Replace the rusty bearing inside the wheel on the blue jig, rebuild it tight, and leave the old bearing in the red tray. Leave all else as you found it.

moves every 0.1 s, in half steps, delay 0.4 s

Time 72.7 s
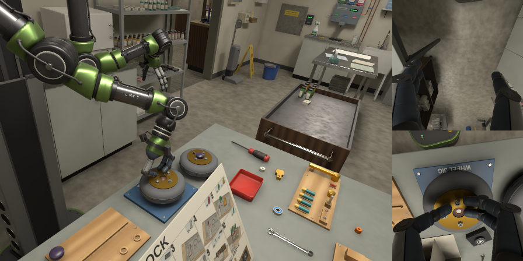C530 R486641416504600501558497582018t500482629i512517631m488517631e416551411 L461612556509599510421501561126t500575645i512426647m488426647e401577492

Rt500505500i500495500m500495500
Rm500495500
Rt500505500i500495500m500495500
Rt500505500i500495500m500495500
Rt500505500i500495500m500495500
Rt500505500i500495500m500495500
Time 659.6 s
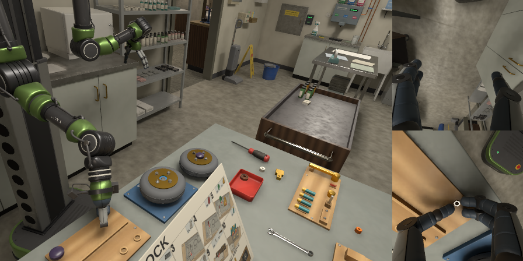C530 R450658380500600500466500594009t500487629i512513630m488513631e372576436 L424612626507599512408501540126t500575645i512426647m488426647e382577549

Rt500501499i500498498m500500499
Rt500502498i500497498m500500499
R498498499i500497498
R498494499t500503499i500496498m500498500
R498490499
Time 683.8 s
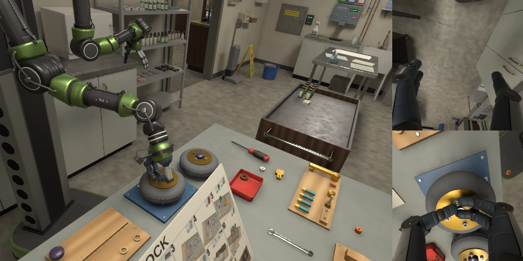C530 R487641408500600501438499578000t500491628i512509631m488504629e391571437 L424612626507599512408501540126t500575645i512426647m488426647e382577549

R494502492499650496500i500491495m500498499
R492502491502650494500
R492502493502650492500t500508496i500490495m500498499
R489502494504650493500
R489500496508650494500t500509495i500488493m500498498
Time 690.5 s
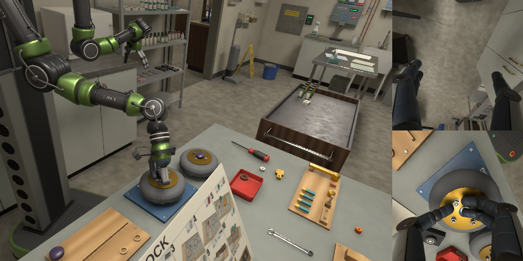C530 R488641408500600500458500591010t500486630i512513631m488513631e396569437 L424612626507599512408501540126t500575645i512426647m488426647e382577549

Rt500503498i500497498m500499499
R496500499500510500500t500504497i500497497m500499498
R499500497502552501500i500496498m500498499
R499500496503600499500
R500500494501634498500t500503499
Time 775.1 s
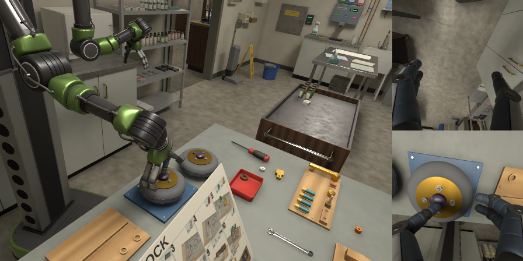C530 R487636404500600500465500406061t500461638i512539640m488540640e404563422 L424612626507599512408501540126t500575645i512426647m488426647e382577548

R496534499
R496536499t500496503
hold
hold
Rt500495504
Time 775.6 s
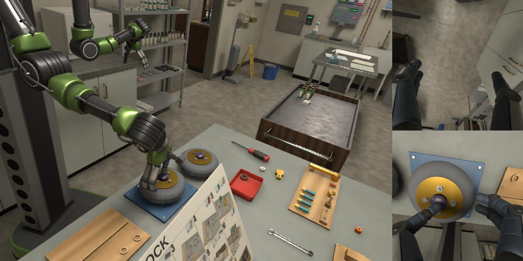C530 R487637404502600502465503406060t500462637i512539640m488540640e405562422 L424612626507599512408501540126t500575645i512426647m488426647e382577549

Rt500494504
hold
Rt500493505
R494530498
R494518498t500493505
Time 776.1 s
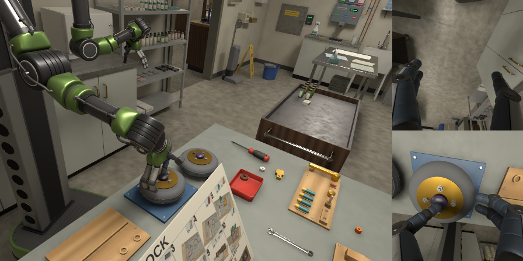C530 R487637404503600504465504406060t500462637i512539640m488540640e405562421 L423612626507599512408502540126t500575645i512426647m488426647e382577549

R496502501t500492504
R498482508
R500470525
R504464545t500497500
R505468556t500503498
R502478551t500505497
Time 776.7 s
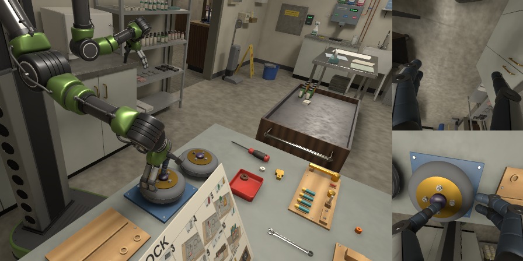C530 R487636403502600503465503406062t500460641i512539640m488540640e404562421 L424612626507599512408501540126t500575645i512426647m488426647e382578549

R501488536
hold
Rt500501499
hold
hold
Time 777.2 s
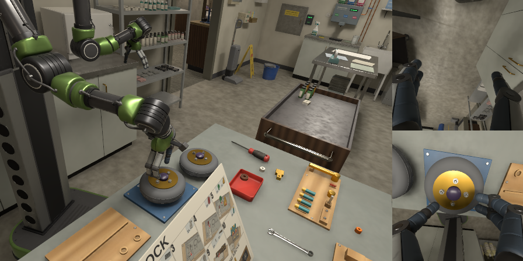C530 R488630413500600500465500406064t500458640i512539640m488540640e402565426 L424612626507599512408501540126t500575645i512426647m488426647e382578548

hold
R496480501t500496505i500504505m500504505
R493458502t500487507i500512506m500512506
R473434506t500482506i500516505m500515505
R444424511i500514502m500513502
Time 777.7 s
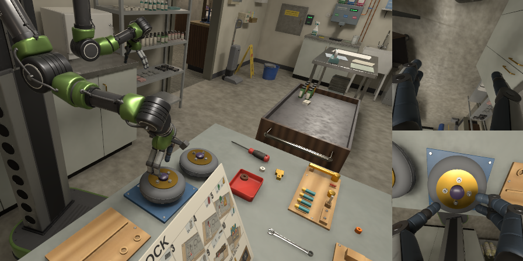C530 R489630414500600500465500406062t500460639i512539640m488540640e401565427 L424612626506599512408501540126t500575645i512426647m488426647e382577549

R405428520m500508501
R378440526
R367452529
R373460528
R396470521
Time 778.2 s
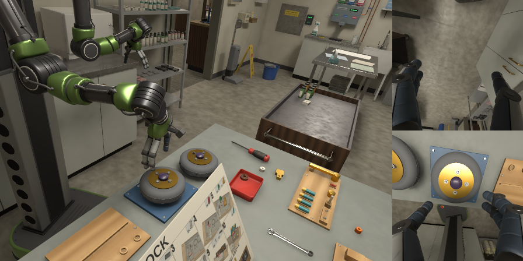C530 R483620415500600500465500406096t500442646i512556646m488555646e397568429 L424612626506599512408501540126t500575645i512426647m488426647e382577548

R424480515
R455488509501500503500
hold
hold
hold
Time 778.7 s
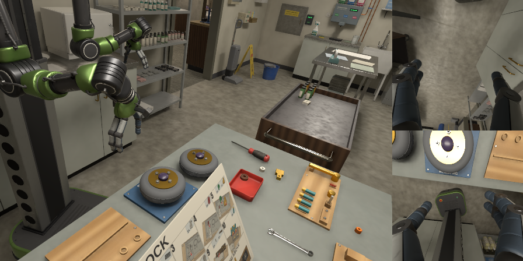C530 R458610420501600500465500406099t500441646i512558646m488558647e376575436 L424612626507599512408501540126t500575645i512426647m488426647e382577549

hold
hold
hold
hold
hold
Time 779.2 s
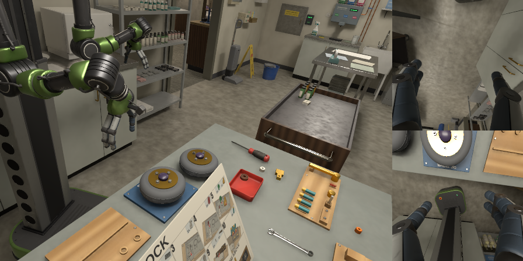C530 R455609421500600500465500407099t500441646i512558646m488558647e372576437 L424612626506599512408501540126t500575645i512426647m488426647e382577549

hold
hold
hold
hold
hold
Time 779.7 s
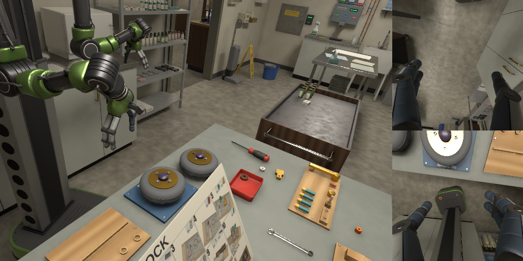C530 R455609421500600500465500407099t500441646i512558646m488558647e372576437 L424612626507599512408501540126t500575645i512426647m488426647e382577549

hold
hold
hold
hold
hold
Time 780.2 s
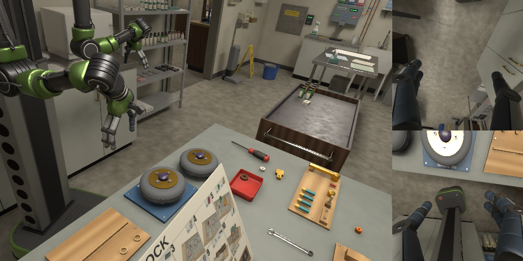C530 R455609421500600500465500406099t500441646i512558646m488558647e372576437 L424612626507599512408501540126t500575645i512426647m488426647e382577549

done
